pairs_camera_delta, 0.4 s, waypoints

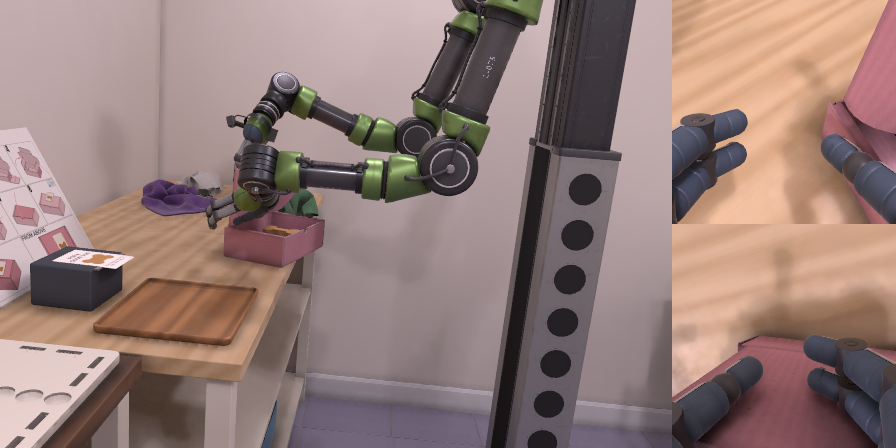R -224 -112 1471, -35 93 8, 20 -1 98, 26, tips 0 -22 146, 12 21 147, -12 22 146. L -237 -9 1349, -65 41 64, 71 3 70, 46, tips 0 32 145, 12 -31 147, -12 -31 147. Base. Camera 414, 8 -97 -22

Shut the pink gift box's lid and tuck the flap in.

R: position x=+2 y=+0 z=+0 rotation rx=+0.1 ry=+0.0 rz=+0.2 grip=-1 thumb thumb_x=+0 thumb_y=+0 thumb_z=+0 index index_x=+0 index_y=+0 index_z=+0 middle middle_x=+0 middle_y=-1 middle_z=+1 | L: position x=+100 y=+11 z=-17 rotation rx=-21.6 ry=-13.7 rz=+28.5 grip=+7 thumb thumb_x=+0 thumb_y=+3 thumb_z=+0 index index_x=+0 index_y=-4 index_z=+0 middle middle_x=+0 middle_y=-4 middle_z=+0 | base forward=+0 left=+0 turn_left=+0.0
